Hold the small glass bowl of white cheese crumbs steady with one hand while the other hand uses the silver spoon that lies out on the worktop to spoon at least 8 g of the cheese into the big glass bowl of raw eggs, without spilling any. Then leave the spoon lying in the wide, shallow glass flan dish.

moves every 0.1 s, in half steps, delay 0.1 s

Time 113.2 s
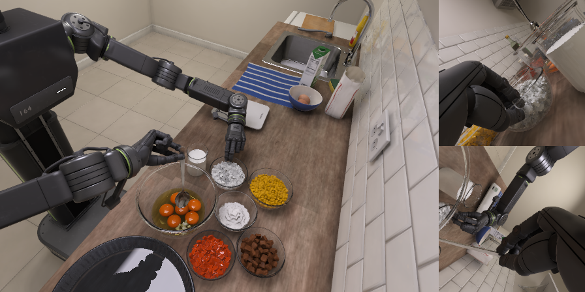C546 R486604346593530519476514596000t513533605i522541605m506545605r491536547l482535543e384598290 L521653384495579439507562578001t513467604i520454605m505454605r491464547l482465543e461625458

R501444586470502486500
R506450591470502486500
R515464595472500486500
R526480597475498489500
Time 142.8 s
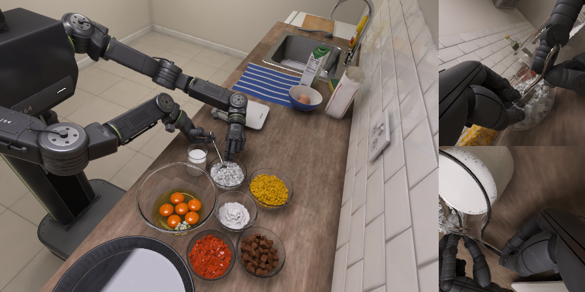C546 R506647399600504494496600503000t513533605i517543605m504542604r491536547l482535543e421609345 L522653384495579438507562578000t513467604i521455606m505454605r491464547l482465543e461625458

R485488505466494487500e503496516
R484474502466494487500e503484505
R485464495466492487500t500519492i500487494m500500499e504484499
R486460493471492490500t498518492m500496496e500494492
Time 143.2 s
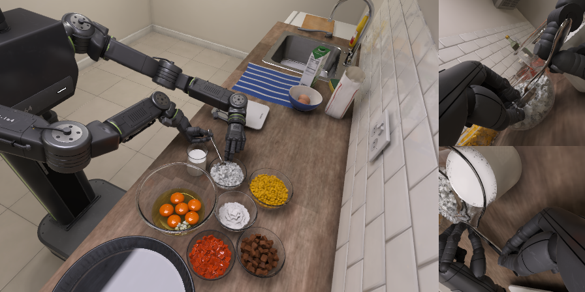C546 R504644400600496497503599485000t514533605i516544605m504541604r491536547l482535543e422608347 L522653384495579438507562578000t513467604i521455606m505454605r491464547l482465543e461625458

R488466492478494493500e497498488
R493476495487496495500
R495486497m500497499
hold
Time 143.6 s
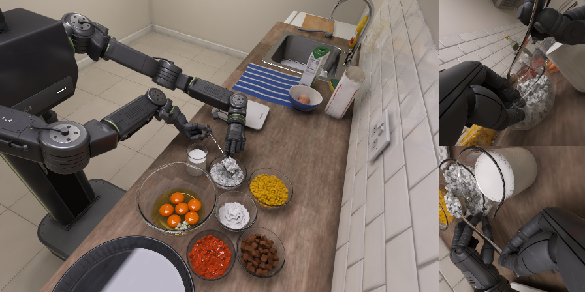C546 R503640400600493501507597475000t514533605i516544605m504540602r491536547l482535543e421608345 L522653384495579438507562578000t513467604i521455606m505454605r491464547l482465543e461625458

hold
hold
hold
Rt497519492m500498499
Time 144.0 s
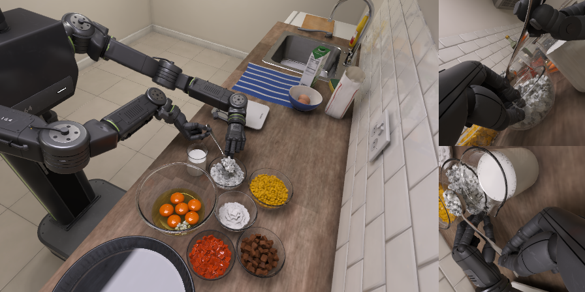C546 R503639400600493501507597475000t514533605i516544605m504540602r491536547l482535543e421608345 L522653384495579438507562578000t513467604i521455606m505454605r491464547l482465543e461625458

R498498498
R497498497
hold
hold
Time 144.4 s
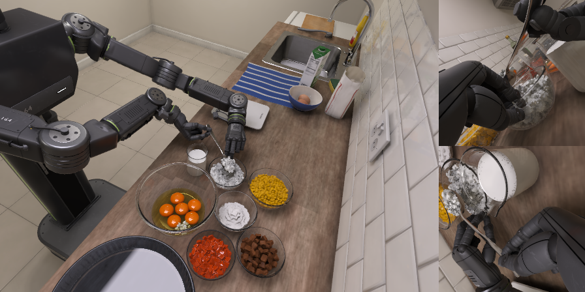C546 R503639399600493501507597475000t514533605i516544605m504540602r491536547l482535543e421608345 L522653384495579438507562578000t513467604i521455606m505454605r491464547l482465543e461625458

R498498498t496518492i501487495
hold
Rt495518492i500488495
Rt496519492i498495498m500496498
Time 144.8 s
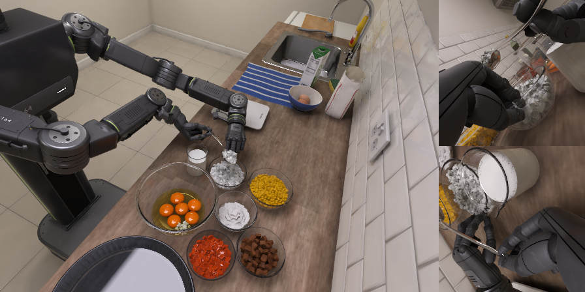C546 R503639399600493501507597475000t511532605i522540605m504542604r491536547l482535543e421608345 L522653384495579438507562578000t513467604i521455606m505454605r491464547l482465543e461625458

Ri498499499m500494497
hold
Rt499518493i497494498
Ri497491497
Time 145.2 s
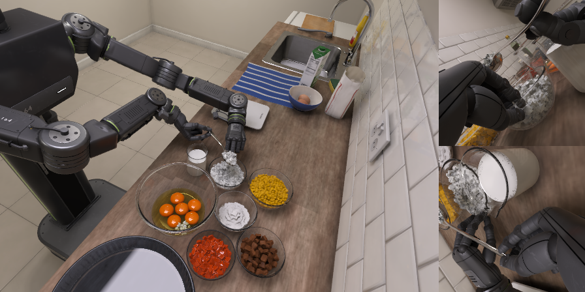C546 R503639399600493501507597475000t512533604i521544606m504542604r491536547l482535543e421608345 L522653384495579438507562578000t513467604i521455606m505454605r491464547l482465543e461625458

hold
Ri497490496
hold
hold
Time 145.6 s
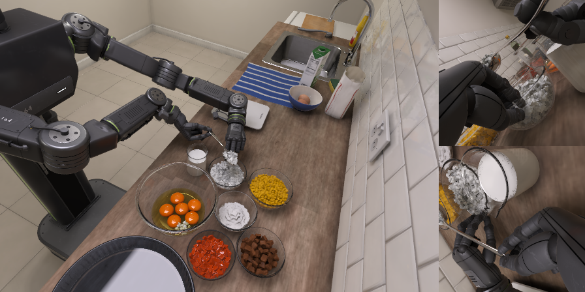C546 R503639399600493501507597475000t512533605i521543606m504542603r491536547l482535543e421608345 L522653384495579438507562578000t513467604i521455606m505454605r491464547l482465543e461625458

hold
hold
Rt500518492
hold
